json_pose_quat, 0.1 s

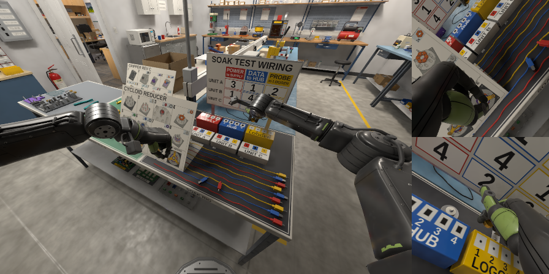R 677 -220 980, 16 5 -99, 89 -45 12, 0, tips 56 104 74, 22 88 125, 3 114 125, -14 89 121, -40 123 85. L 433 150 1019, 1 0 -100, -69 73 -1, 0, tips 14 -42 123, 17 -54 125, 6 -44 68, -10 -41 61, -22 -40 55. Base. Head 0 41. Camera 108 1 1395, 75 0 -66, 0 -100 0
{"right": {"position": [0.677, -0.220, 0.980], "rotation": [0.022, 0.847, 0.525, 0.078], "gripper": 0.000, "thumb": [0.056, 0.104, 0.074], "index": [0.022, 0.088, 0.125], "middle": [0.003, 0.114, 0.125], "ring": [-0.014, 0.089, 0.121], "little": [-0.040, 0.123, 0.085]}, "left": {"position": [0.433, 0.150, 1.019], "rotation": [0.006, -0.370, 0.929, -0.001], "gripper": 0.000, "thumb": [0.014, -0.042, 0.123], "index": [0.017, -0.054, 0.125], "middle": [0.006, -0.044, 0.068], "ring": [-0.010, -0.041, 0.061], "little": [-0.022, -0.040, 0.055]}, "base": [0.000, 0.000, 0.000], "head": [0.001, 0.721]}

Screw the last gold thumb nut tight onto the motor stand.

{"right": {"position": [0.675, -0.219, 0.980], "thumb": [0.055, 0.104, 0.074], "index": [0.020, 0.088, 0.125], "middle": [0.003, 0.111, 0.126], "ring": [-0.013, 0.089, 0.121], "little": [-0.040, 0.122, 0.086]}, "left": {"thumb": [0.015, -0.045, 0.122], "index": [0.018, -0.052, 0.125], "little": [-0.021, -0.040, 0.055]}, "head": [0.003, 0.720]}
